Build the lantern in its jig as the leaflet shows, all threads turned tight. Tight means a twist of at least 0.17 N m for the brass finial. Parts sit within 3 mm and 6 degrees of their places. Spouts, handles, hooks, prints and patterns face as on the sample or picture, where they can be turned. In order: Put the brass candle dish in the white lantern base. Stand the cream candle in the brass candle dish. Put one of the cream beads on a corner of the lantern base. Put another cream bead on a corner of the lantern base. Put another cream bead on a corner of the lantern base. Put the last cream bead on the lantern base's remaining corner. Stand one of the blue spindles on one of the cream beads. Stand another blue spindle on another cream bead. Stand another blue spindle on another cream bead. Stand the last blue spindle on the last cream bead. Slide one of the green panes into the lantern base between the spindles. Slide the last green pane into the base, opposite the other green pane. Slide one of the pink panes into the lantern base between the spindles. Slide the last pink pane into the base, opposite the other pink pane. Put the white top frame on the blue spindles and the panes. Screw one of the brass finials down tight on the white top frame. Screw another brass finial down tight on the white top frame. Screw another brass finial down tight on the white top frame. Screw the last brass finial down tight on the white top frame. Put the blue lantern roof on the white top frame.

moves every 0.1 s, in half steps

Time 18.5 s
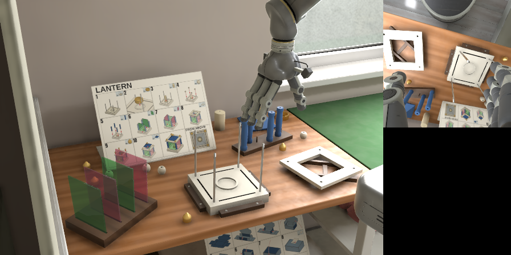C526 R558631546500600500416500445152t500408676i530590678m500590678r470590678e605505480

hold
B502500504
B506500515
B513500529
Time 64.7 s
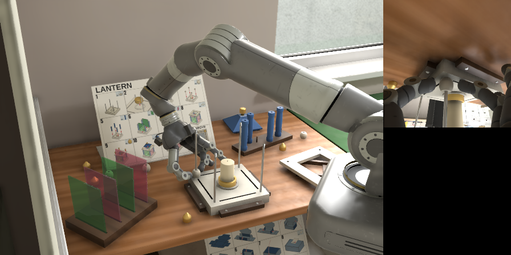C526 R501688555542584466562500578041t500467658i530609668m500531660r470609668e516577509

Ri500512491r500512491
R496496501i500510492r500509493
R491486506r500506495
R486470511i500504497r500504497
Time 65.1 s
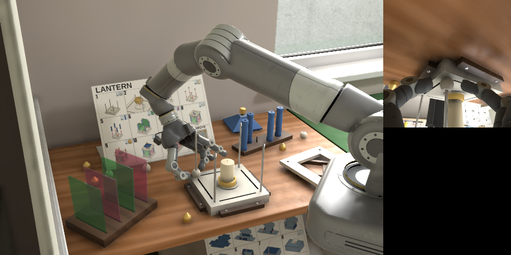C526 R500687556542584466562500578048t500463658i530623658m500534660r470622659e516577509

R479452516502504502500
R467438521505510507500
R458430525511518512500
R452434524515524515500
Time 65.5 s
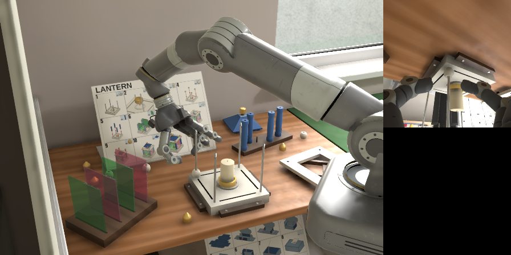C526 R493674560536587467568500573048t500463658i530624657m500534660r470625657e518572509

R447448522518528517500
R447468522517530515500
R450486524519528515500
R447502522521528514500
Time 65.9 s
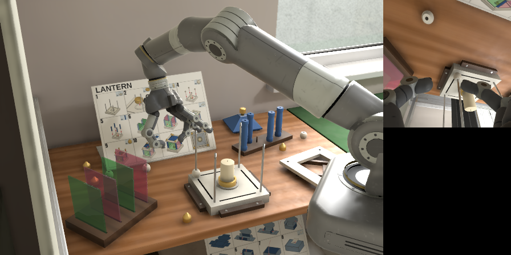C526 R482667565521594472581500559048t500463658i530624657m500534660r470625657e520567507

R447516521523528514500
R447534521523528512500
R447550522523528512500
R447562521523528512500e471534475
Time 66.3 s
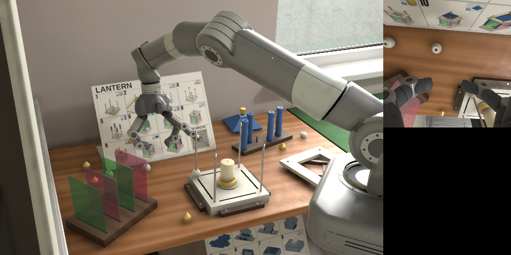C526 R471671570507599485592499540048t500463658i530624657m500534660r470625657e517569504

R455572519522524508500
R462568514520518506500
R477550509513512504500
R489528504507508503500
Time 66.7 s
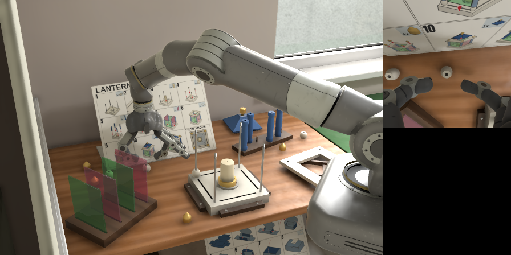C526 R461686574501600498597500524048t500463658i530624657m500534660r470625657e511578500

R496514503
hold
hold
hold
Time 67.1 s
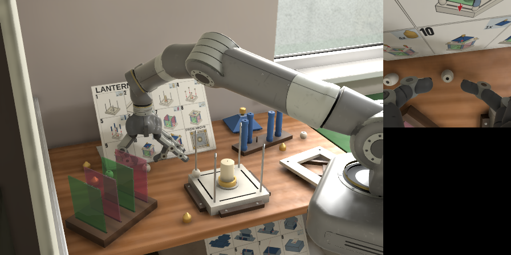C526 R460688575500600500597500522048t500463658i530624657m500534660r470625657e511579500

R502508500t500507500m500492500
R502516502t500512500m500488500
R505528503502500500500m500488500
R505536503t500512500m500490500
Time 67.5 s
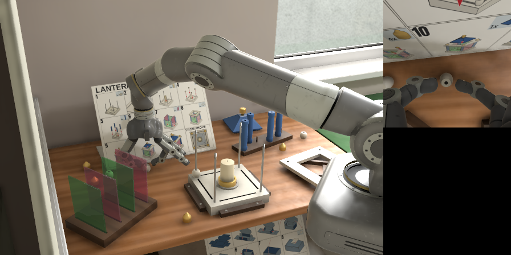C526 R461691575500600500597500522030t500472658i530624657m500524660r470625657e511581500

R502532502t500501500i500499501m500498499r500499501
R500522502i500501500m500497500r500500499
Rt500496500m500499500
Rt500499499i500498501m500496499r500499501
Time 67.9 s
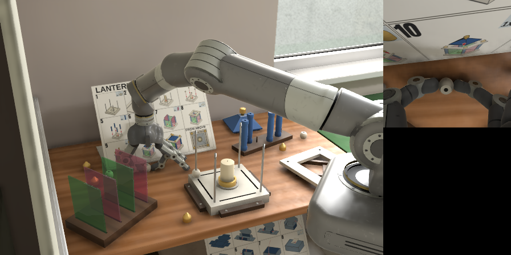C526 R461696575500600500597500522023t500473658i530625657m500520660r470624657e510584501

Rt500502499i500494505m500494498r500495504
Rt500503499i500492506r500493506
Ri500494505r500492506
R500502498t500504499i500494505m500496499r500492506
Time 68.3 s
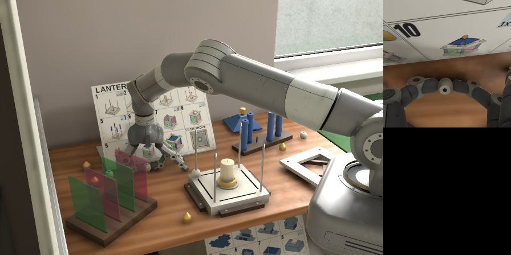C526 R461696575501600501598499522021t500474658i530617664m500518659r470618662e510584501

Ri500495504r500492506
Rr500492505
Ri500495504r500492505
hold
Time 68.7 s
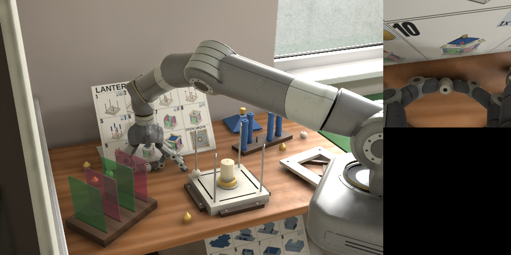C526 R462696575501600501597498522020t500475658i530616665m500518660r470615664e510584501

R496502499m500495498r500492505
R496492499
R500478498
R512454500499498504500i500497502r500494504
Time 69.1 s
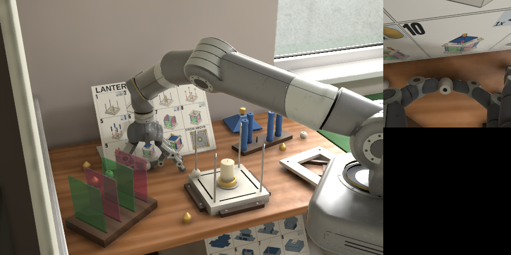C526 R462693575501600501597499523020t500475658i530612667m500518660r470608669e510582500

R528434499500494502500r500495503
R544422496500490500500r500495503
R554420494498488500500i500498501r500495503
R562418496498488500500
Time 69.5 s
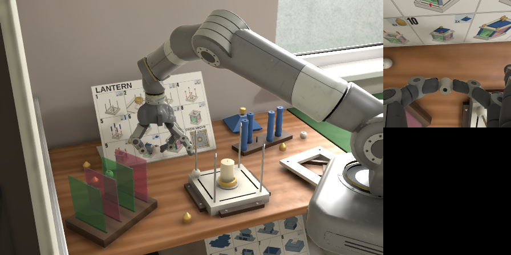C526 R471676574499600501595501530020t500475658i530610669m500518660r470602672e515566497

R570420494498488500500i500497502r500497502
R572424494498486498500i500496502
R572428494500486498500
R576432493500486498500
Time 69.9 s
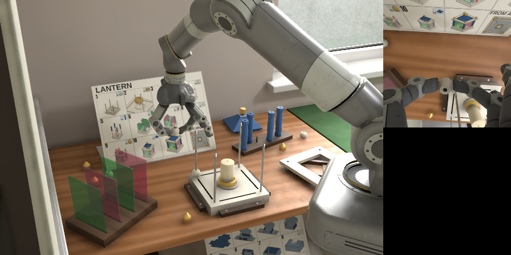C526 R485661573498600500592501538020t500475658i530606671m500518660r470600673e524549493

R578434493498484498500i500496502
R582436494498484498500
R586442493498484498500i500496502
R588448493498484500500
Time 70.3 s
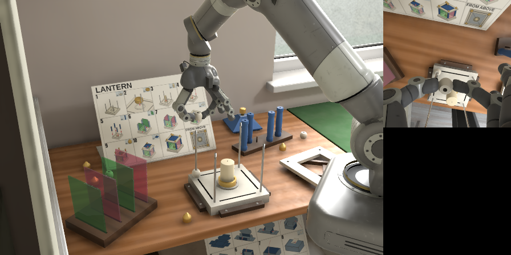C526 R505646571498600500586502551020t500475658i530602673m500518660r470600674e537535489

R592454492498482500500
R597468493498482498500
R598486493498482498500
R588510493498482498500
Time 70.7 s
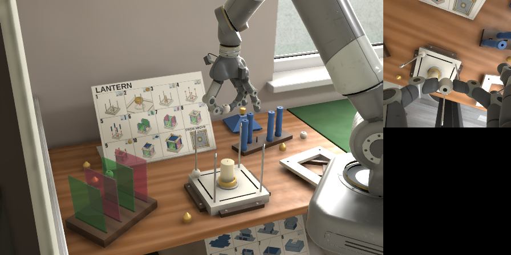C526 R524641569497600499579503561020t500475658i530601673m500518660r470600674e551525487

R570526492498486498500
R542530496500492498500
R518526499
R508514498
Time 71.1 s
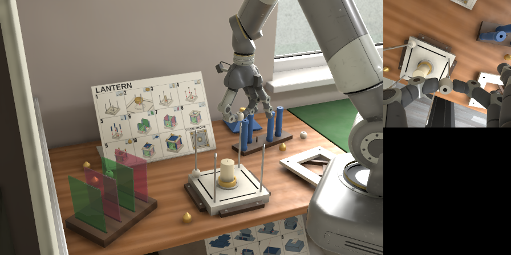C526 R534647568498600498575503566020t500475658i530601673m500518660r470600674e554524489

R502504502
R500500500500500500500
hold
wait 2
R502502502
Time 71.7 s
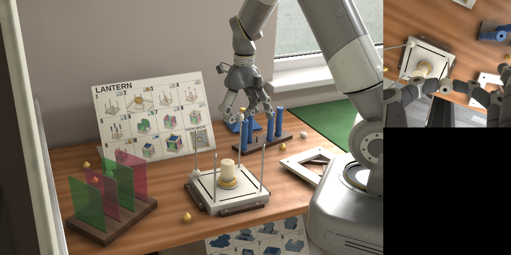C526 R534647568498600498575503566020t500475658i530601673m500518660r470600674e554524489

R505506503500500502500
R505510503
R502510502
R502510500
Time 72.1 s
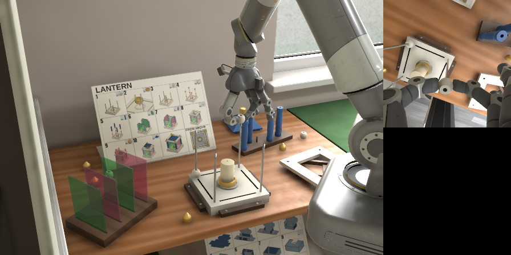C526 R535649569497600498575504566020t500475658i530601673m500518660r470600674e554524491

R500508500
hold
hold
hold
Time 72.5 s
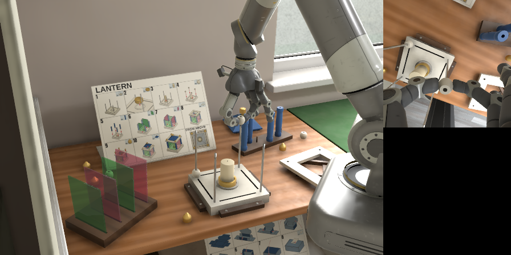C526 R535650569497600498575504566020t500475658i530601673m500518660r470600674e553525491

R500510500t500505498i500498501m500493498r500499501
R500520500i500496502m500493497r500497502
R500528500t500506497i500495502m500492497r500496502
R502530500498500498500i500496502
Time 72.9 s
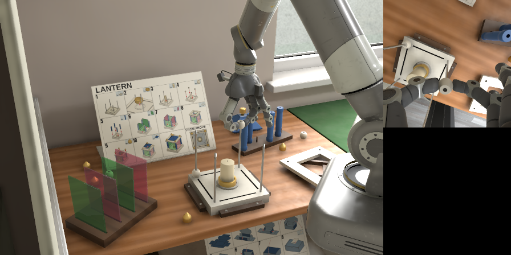C526 R535655569497600498575504566019t500475658i530597675m500517660r470597675e552526492

R500532500490500492500i500497501r500497501
R500532500482500483500
R498534500479500478500
R498534500477498476500
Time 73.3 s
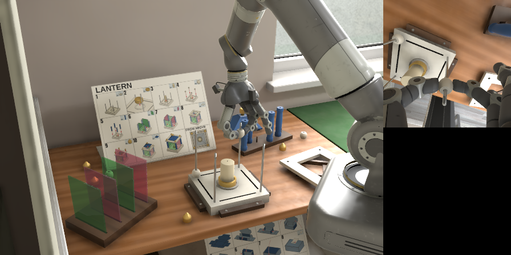C526 R535661568508599487575503566019t500475657i530595676m500517660r470595676e543534499

R500532502475498476500
R500534502475500476500
R500536500477500474500
R500536500477500476500
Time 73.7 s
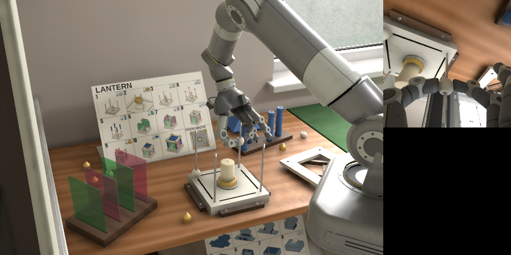C526 R536669568528590467575500566018t500476657i530595676m500517660r470595676e533550509

R500538500480498481500
R500542502485498487500
R500546500492500491500t500503500m500497499r500499500
R500550500t500501501i500504499m500500501r500504498
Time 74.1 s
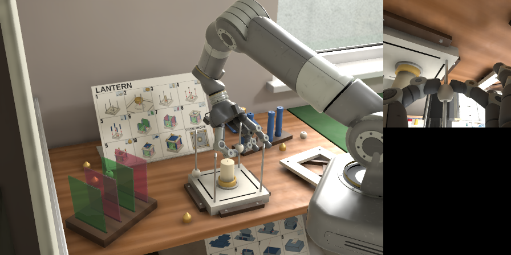C526 R536677568536584459575500566013t500478656i530595676m500514659r470595676e528564517

R500548500i500509496r500509496
R500540500i500511495m500499500r500511494
R500530500i500510494r500511494
R500518500i500509494r500510494
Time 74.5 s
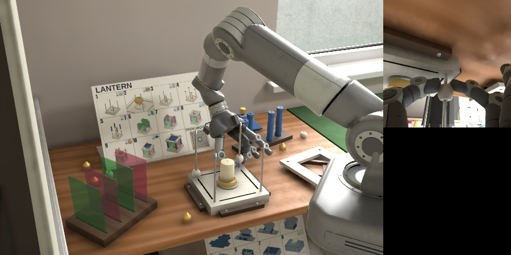C526 R536687568537584459575500566015t500477657i530606670m500515660r470606670e527569519

R500508500t500501500i500509494m500499499r500509494
R500502500i500508495r500508495
Rt500500501i500507495r500507495
Ri500505496r500506496
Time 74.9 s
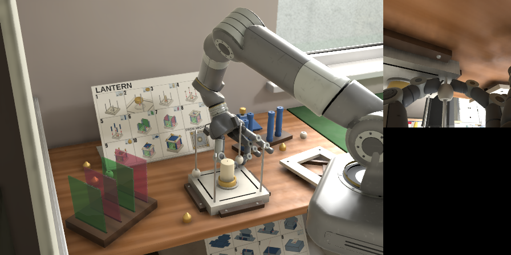C526 R536688568536584459575500566015t500477658i530615665m500515660r470616664e526570519

Rt500500499i500503498m500499500r500502498
Rt500500499i500499501m500499500r500499501
R500498500i500497502m500501500r500497502
Rt500498500m500502500
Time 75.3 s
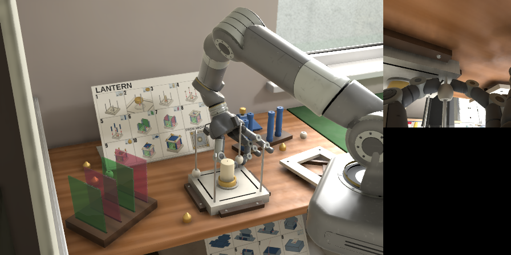C526 R536687568536584459575500566016t500477657i530615664m500516660r470616664e527570519

R500500500t500497500m500504500
Rt500495500m500505500
Rt500489500i500505497m500514500r500505497
Rt500488502i500507495m500515500r500507495
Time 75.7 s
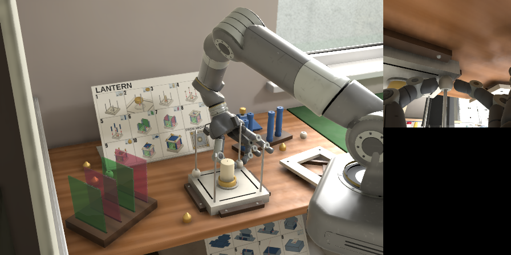C526 R536687568536584459575500566032t500470658i530618663m500525660r470618663e527570519

Rt500491501i500507494r500507494
Rt500496500i500504496m500507500r500504496
R500498500i500505496r500503497
R497490505i500503497r500503497
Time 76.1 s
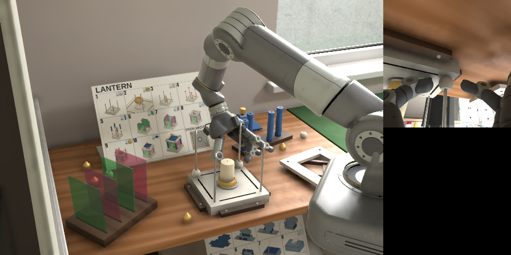C526 R536687568536584459575500566047t500464658i530620661m500534660r470620661e527570519

R492478510i500503497r500503497
R485460515i500505496r500503497
R483444518i500505496r500503497
R491424514r500503497
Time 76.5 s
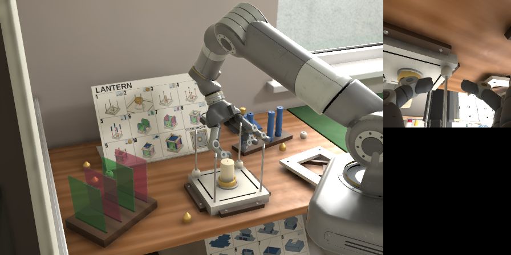C526 R533677572536584459575500566047t500464658i530622660m500534660r470617663e528567519

R501410514500498502500i500504496
R510410533503496504500
R519424555507494505500
R526454579508492509500
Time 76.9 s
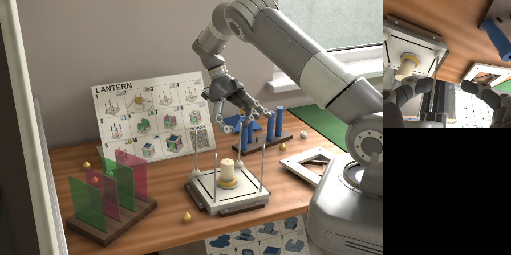C526 R535659581535587464572500569047t500464658i530624657m500534660r470616665e533558518

R530478590510490510500r500506495
R537494595511490512500
R541498594513488514500
R551500592513488514500r500505496
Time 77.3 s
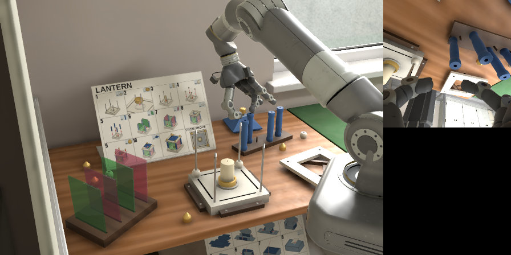C526 R543657602529592474566500575047t500464658i530625657m500534660r470618663e540560527

R555500585513488514500r500505496
R565502581513488514500r500505496
R573500573513488516500r500504496
R584500563513488516500r500503497
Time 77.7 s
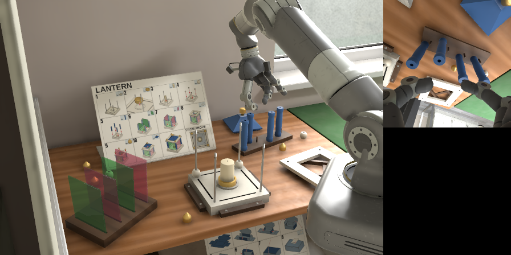C526 R558657619521597484559501581047t500464658i530625657m500534660r470623659e551561535

R588500556513488516500
R593502547513488516500
R597500540511488516500
R600502531511490516500
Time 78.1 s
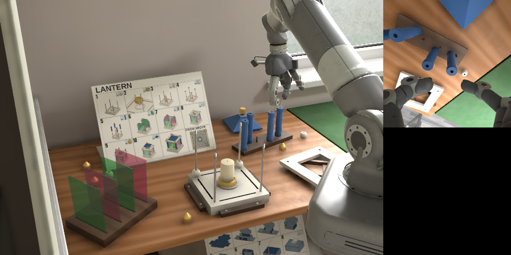C526 R579658629510599493551501586047t500464658i530625657m500534660r470624657e564557540

R601510527511490514500
R592530521509490513500
R579552517506492511500
R551578510503496507500
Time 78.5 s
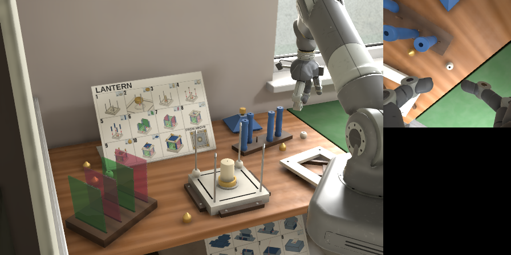C526 R597666634501600499546500589047t500464658i530625657m500534660r470625657e578557544

R525592505503498504500
R508592500e500542522
R502580500e494540520
R498558500502500500500
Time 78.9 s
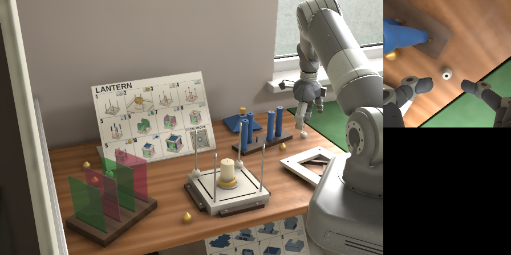C526 R599685634500600499545501589047t500464658i530625657m500534660r470625657e580567550

R498534500
R500512500
hold
R500500498
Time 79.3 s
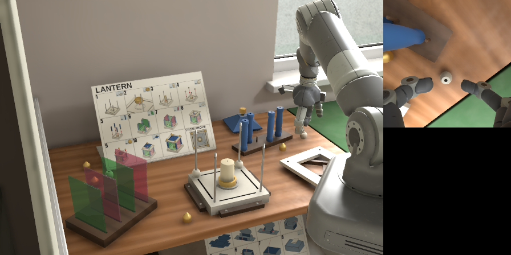C526 R599688634500600500545500589047t500464658i530625657m500534660r470625657e580569551

hold
R500502500t500504500m500495500
R500508500t500511500m500488500
R502518500m500488500
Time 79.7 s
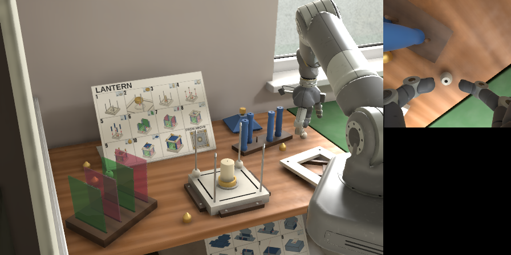C526 R599689634500600500545500589036t500469658i530625657m500528660r470625657e580569551

R504530499t500513500m500488500
R506536499500502500500t500501500i500499501m500498499r500499501
R504532499t500502499i500494505m500497498r500493506
R500522500t500501500i500501500m500497500r500501500
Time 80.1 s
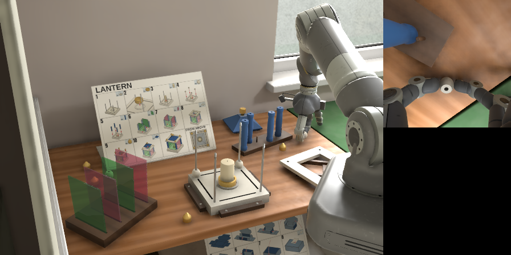C526 R600696634500600499546500589024t500475658i530623658m500522659r470623658e581574553

hold
Rt500499500i500502498m500499500r500503497
Rt500500499i500496504m500497498r500496503
Rt500501499i500493506r500493506
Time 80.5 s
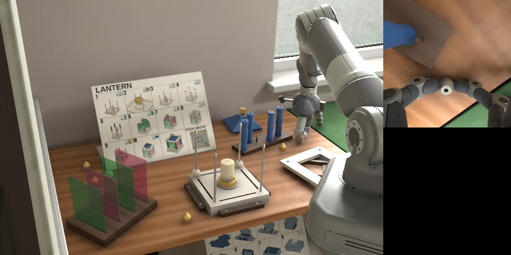C526 R600696634500600500546500589022t500475657i530623659m500520659r470622659e581574553

Rt500503499i500492506m500495498r500492506
Ri500491507r500492506
R500502498i500493505m500496499r500492506
R499504496t500503499i500495504r500492505
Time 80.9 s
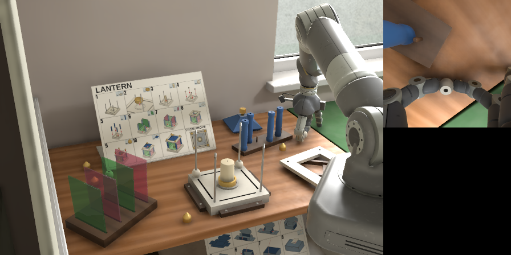C526 R600696635501600501546498589020t500475657i530615665m500519659r470615664e581574553

Ri500495503r500492505
Rr500492505
R499502494496500503500
R499492494
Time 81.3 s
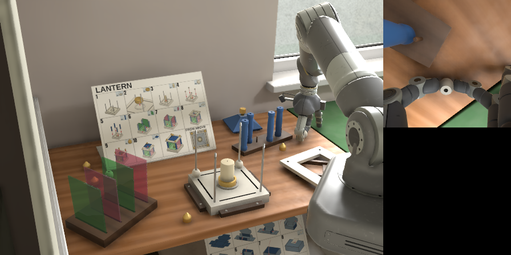C526 R600696635501600502546498589020t500476657i530612667m500519659r470612666e581573552

R497474493t500503499m500495498r500494504
R494444489496496501500r500494504
R487418484498494500500r500494504
R475408468498490500500i500505497r500494504
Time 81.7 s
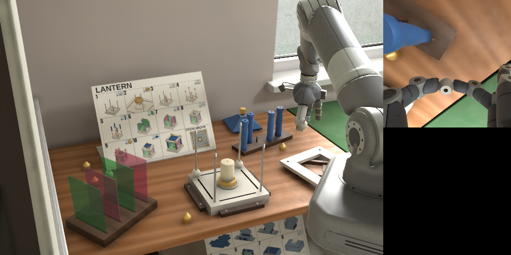C526 R598682631500600501543499590020t500476658i530605672m500519659r470604672e580565549

R465410454498484500500
R456416443498480500500
R451422436498478498500
R445432429496476499500
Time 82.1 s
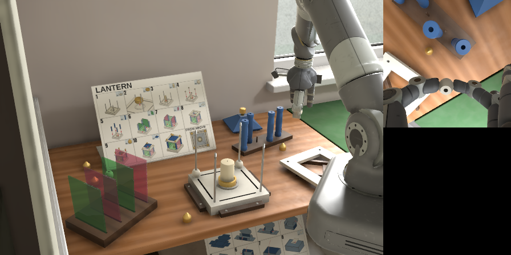C526 R590666621500600501531499595020t500476658i530610669m500519659r470601674e575547536

R443440426496474501500
R440446424498472500500
R440450420498472498500
R437454419498472498500
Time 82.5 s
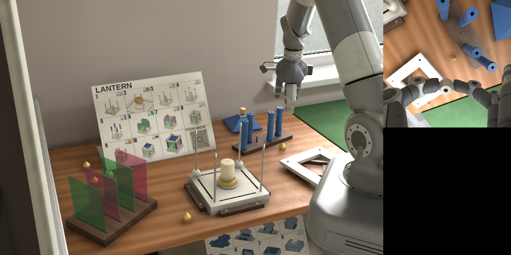C526 R577654604500600501511499599020t500476658i530610669m500519659r470600674e573532520

R437458419498472498500
R437462417496470501500
R435466415496470501500
R435468415498470498500
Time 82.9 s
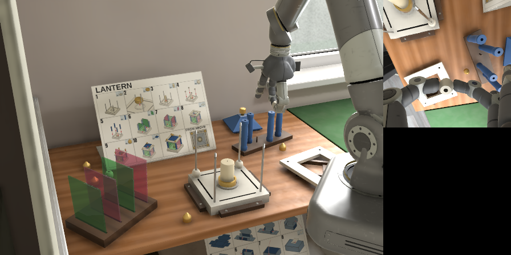C526 R564646586500600500489500599020t500476658i530610669m500519659r470600674e573522504

R432472413498470498500
R434474413498470500500
R435478415498470500500
R434480413498470498500
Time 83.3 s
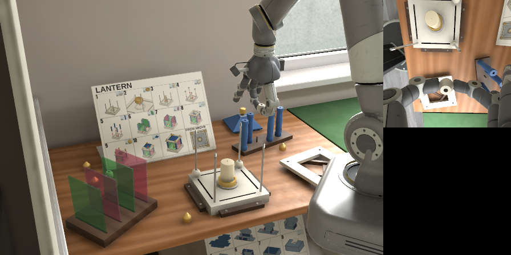C526 R549640567500600500467500594020t500476658i530610669m500519659r470600674e576516490

R432484413498470498500
R432486413498470500500
R434490413498470500500
R434494413498470498500
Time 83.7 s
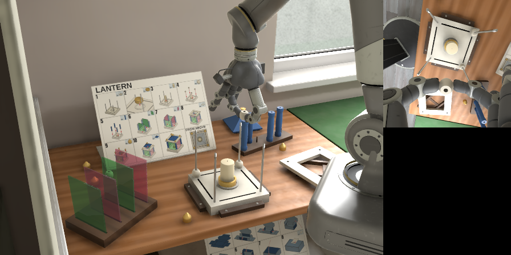C526 R533637545501600500443501582020t500476658i530610669m500519659r470600674e579513480

R432500413498470498500
R432508413498470500500
R437518417498472500500
R445532427498476500500
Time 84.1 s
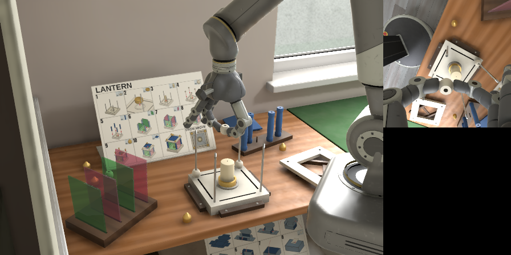C526 R520638529502600500428502570020t500476658i530610669m500519659r470600674e578512476

R456542443498480500500
R475542468498488500500
R492532489
R500516498
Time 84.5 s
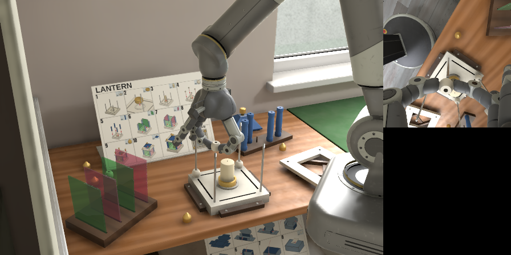C526 R514647521503600499422503562020t500476658i530610669m500519659r470600674e573514477

R500504500500500502500
hold
hold
R501502504498500500500
